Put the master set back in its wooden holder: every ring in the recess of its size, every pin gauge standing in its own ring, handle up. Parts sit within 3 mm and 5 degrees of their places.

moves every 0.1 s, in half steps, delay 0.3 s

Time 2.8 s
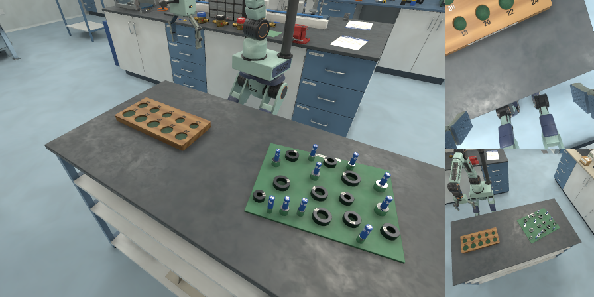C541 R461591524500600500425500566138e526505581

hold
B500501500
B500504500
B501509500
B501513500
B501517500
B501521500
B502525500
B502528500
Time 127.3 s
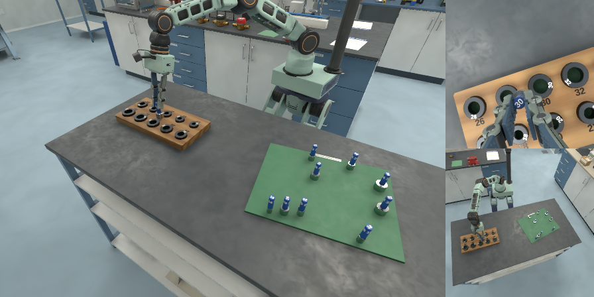C541 R434623457484596478420501560015e518551521

R495506502
R500502500
hold
hold
hold
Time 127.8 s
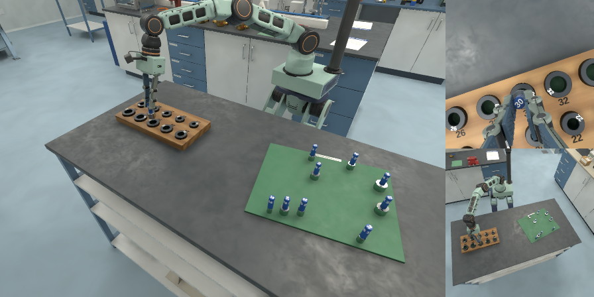C541 R429626460483596478420500560015e516557520

R500512500
R499524502
R499530502
R500526500
R500526500
R502528501
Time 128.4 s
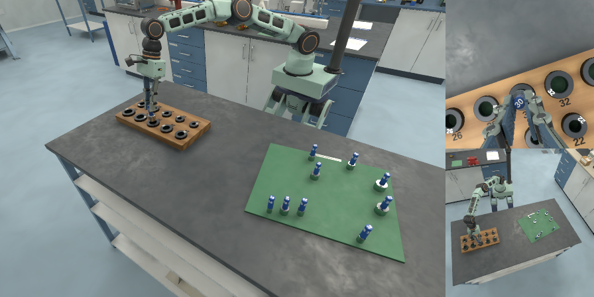C541 R428630460483596478420500560015e516558520

R500522500
R500510500
R500502500
hold
hold
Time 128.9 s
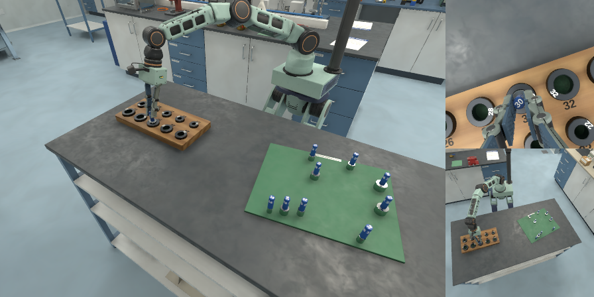C541 R428636460483596478420500561015e515559521

R500504500500500500512
hold
hold
hold
R500492500
R500478500
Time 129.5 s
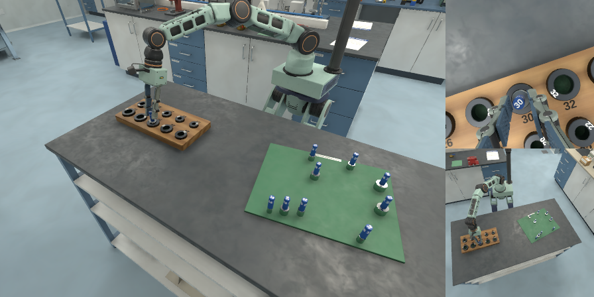C541 R428636460483596478420500561028e515559521

R501456498
R504432497
R516424495
R538434489
R562458479
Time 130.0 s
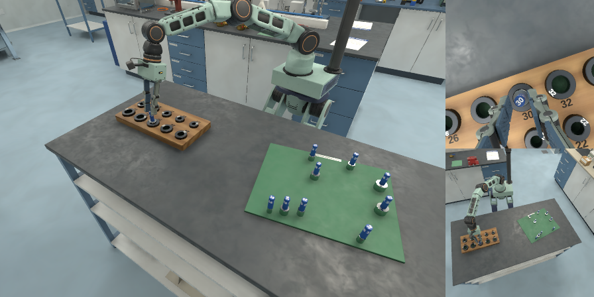C541 R429628459483596478420500560028e516557520

R586482472e542420523
R599498470501500498500e546426521
R605504467e549434511
R604506466501500498500e549444502
R604506466502500497500e548452497
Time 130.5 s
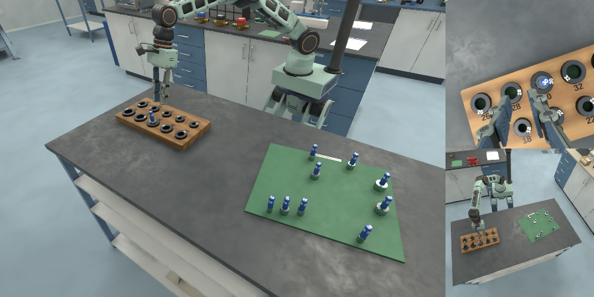C541 R447618454483596478420500561028e526538524

R601506467e545458493
R601506467e545464493
R604506466e546466491
R600504469502500497500
R603506468
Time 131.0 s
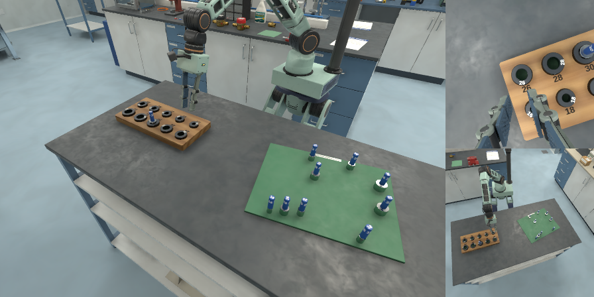C541 R475619445484596479421500561028e540524524

R604506466
R601504467503500499500
R604506466
R601506467502500497500
R603506468
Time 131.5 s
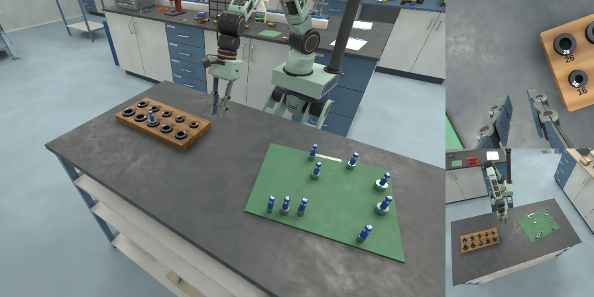C541 R503621436484597480421499561028e553517520

R601504467
R601506467501498498500
R601506467502498497500e522498480
R601506467e522500478
R601506467501500498500e525502475
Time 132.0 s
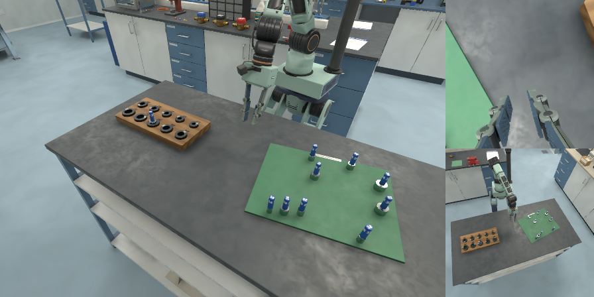C541 R531622427486597481420500561028e563514515

R604506466
R601506467501500498500
R603506468
R598510468501500498500
R593512469
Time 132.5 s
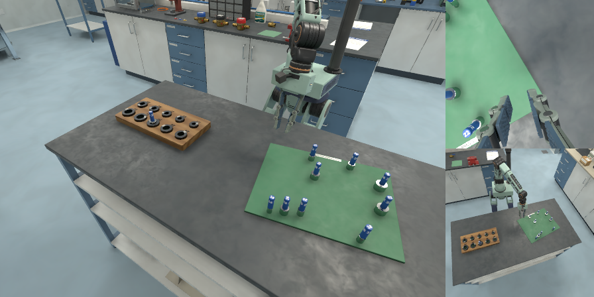C541 R559624418487598483420500561028e571514508

R573518476
R551520483
R528520490
R511512497
R502506501
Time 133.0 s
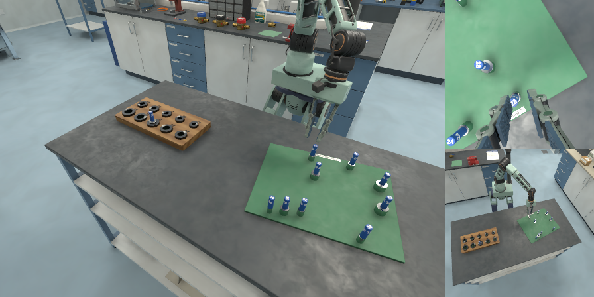C541 R581628411487598484420500561028e577517499

hold
hold
hold
R499512502
R499526502
R500540500
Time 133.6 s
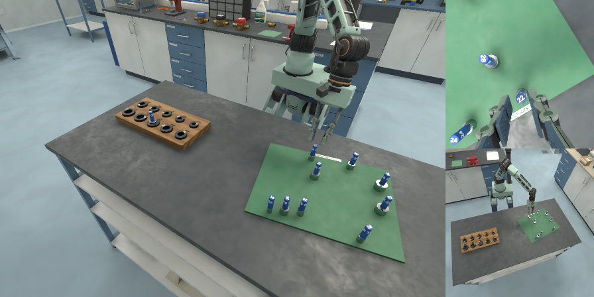C541 R582630410487598483420500561028e577518498

R501542498
R500530500
R499514502
R500504500
hold
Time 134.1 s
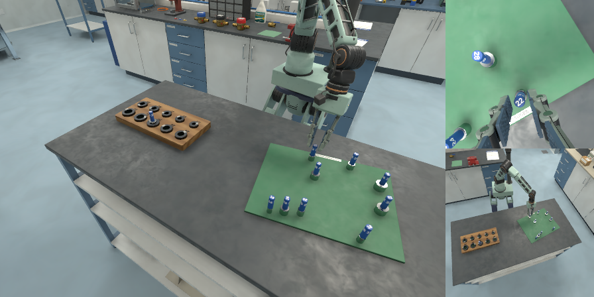C541 R582638410487598484420500561028e577521494

hold
R500500500500500500473
hold
hold
hold
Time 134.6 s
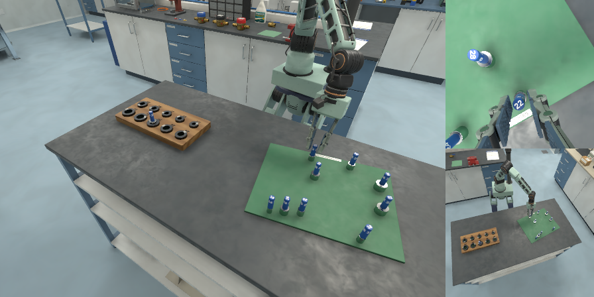C541 R582639410487598483420500561025e577521494

hold
hold
R497488501
R491478504
R468472516
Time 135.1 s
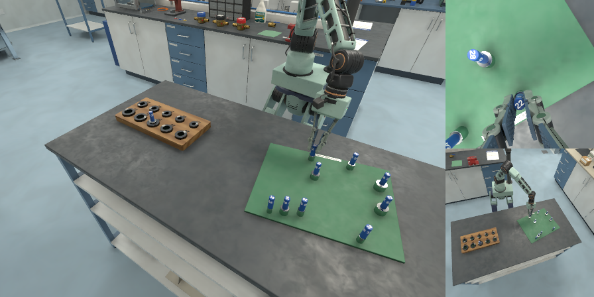C541 R582639410487598483420500561015e577521494

R441476529e474482538
R419480539
R408484545
R406488546
R403490547
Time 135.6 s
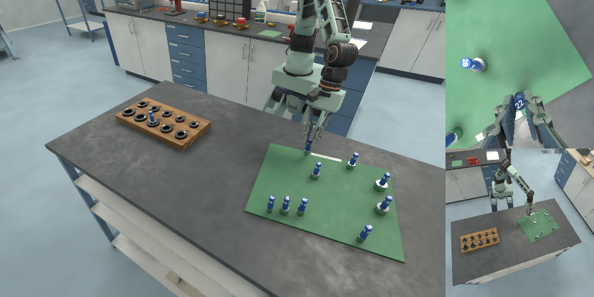C541 R573634415487598483420500560015e572517502

R399492549
R402492549
R406492546
R403492547e468500533
R400492548
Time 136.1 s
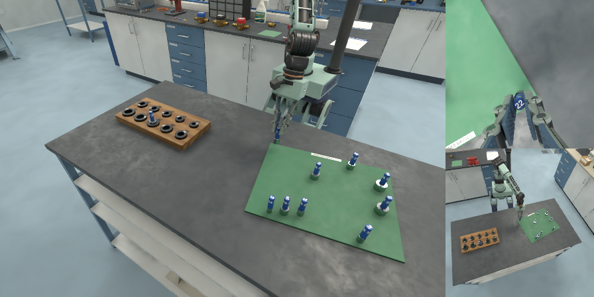C541 R546631428488598483420501560015e566513513

R402492549
R406492546
R403492547
R400492548
R403492547
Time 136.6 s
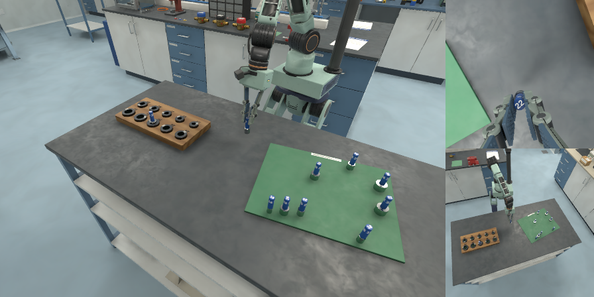C541 R520629440488598483420501560015e557514522

R402492549
R405492548e459518525
R406492546e457522524
R403492547e458524522
R403492547
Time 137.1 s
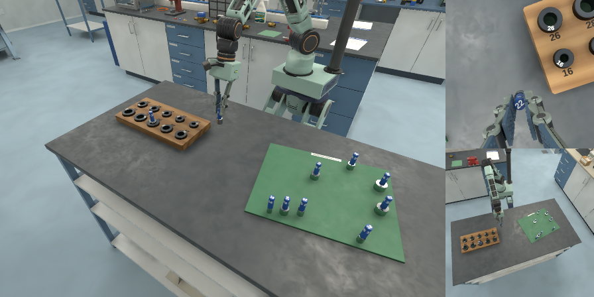C541 R493627453488598483420501560015e547518528

R402492549
R402492549
R404492545501500503500
R401492546
R403492547
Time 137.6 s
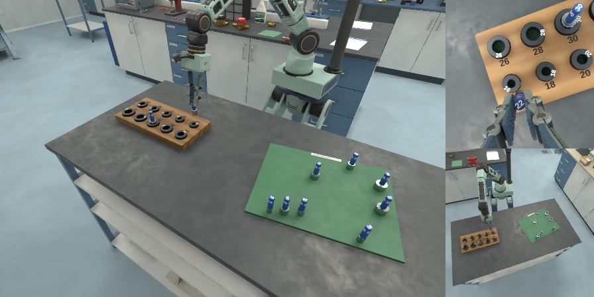C541 R467625466488598483420501560015e535526534

R405494548
R403494547
R408498543
R417502538
R439510528
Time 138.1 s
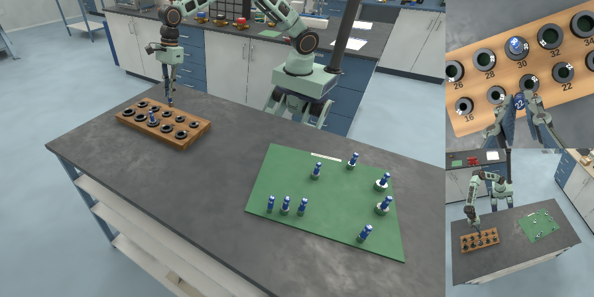C541 R440623479488598483420500560015e522540535

R463514516
R482510508
R494506503
hold
hold
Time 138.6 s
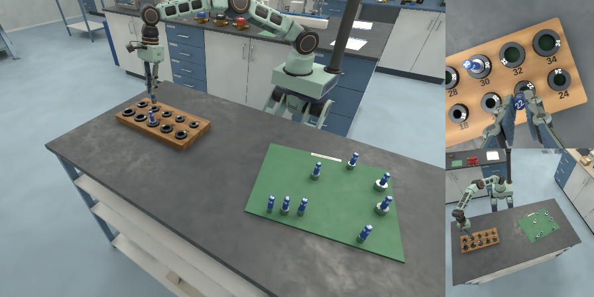C541 R424625487487598483420500560015e514555532

hold
hold
R498514499
R498526499
R500530500
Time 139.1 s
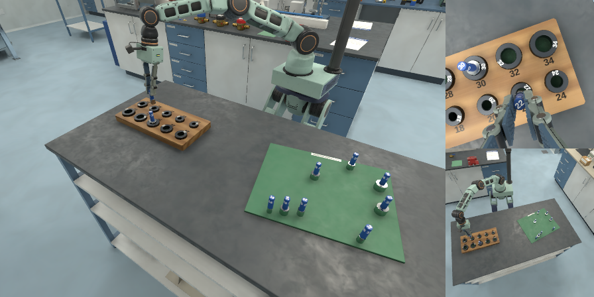C541 R423626487487598483420500561015e514555532

R501526503
R499526502
R500528500
R498522499
R500512500
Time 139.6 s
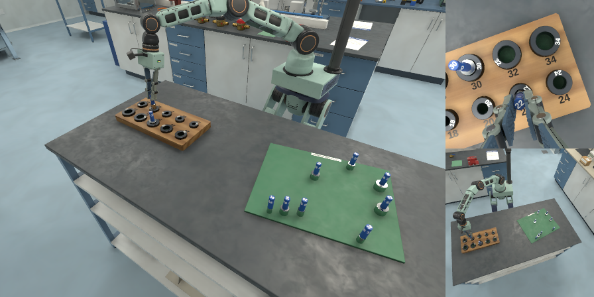C541 R423633487487598483420500561015e513556533

hold
R500502500
hold
hold
R500502500500500500512
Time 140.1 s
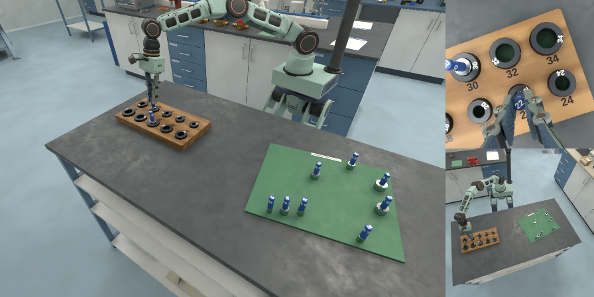C541 R423636487487598483420500561015e513557533

hold
hold
hold
R500492500
R500480500
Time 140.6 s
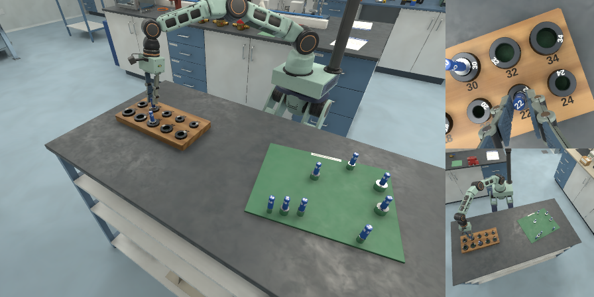C541 R423636487487598483420500561027e513557533

R501456498
R503432499
R514424492
R532436479e520458502
R555458462e530442508
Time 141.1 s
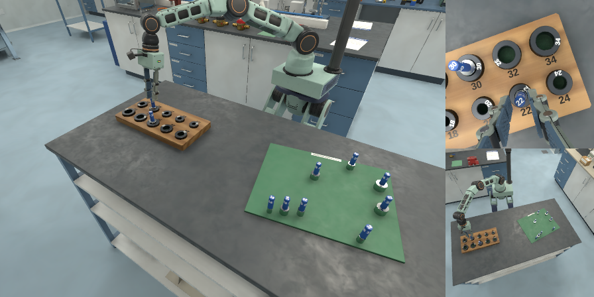C541 R423627487487598483420500561027e514555532

R577480451501500498500e542430507
R588496444e546430503
R589504442
R591506443501500498500
R592506441
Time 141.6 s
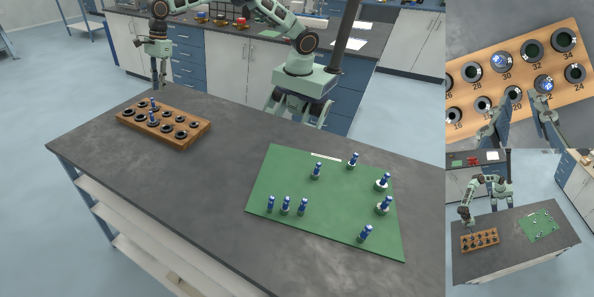C541 R439617477487598484421499561027e523539533

R592504441
R589504442
R589504442502500497500
R589506442
R589506442
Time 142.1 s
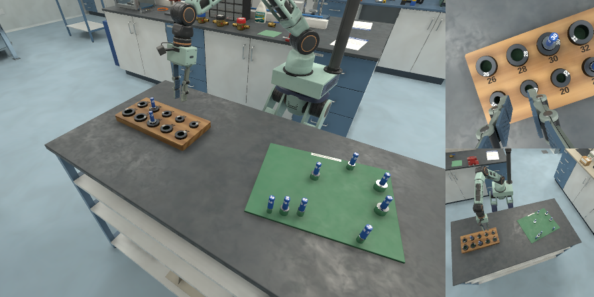C541 R464619461487598484421499561027e536526529

R591504443e530484480
R591504443501498498500
R590504440501498498503
R590506440501500498500
R588506444
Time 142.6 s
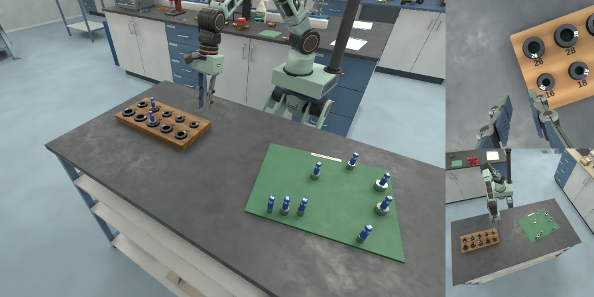C541 R489620445488598486420499561027e545521523

R589504442501500498500
R589504442502500497500
R591506439
R589506442
R591504443e518508464
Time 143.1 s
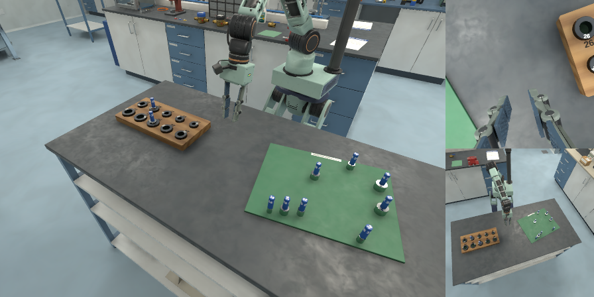C541 R513622429489599487420499561030e553519513

R592504441501500498500
R589506442
R592506441
R592506441501500498500
R588504441
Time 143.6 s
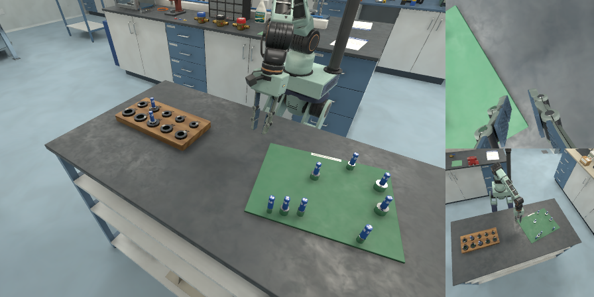C541 R538623414490599488421500561030e559522503

R588506444
R589506442
R588510444
R582514447
R565516458
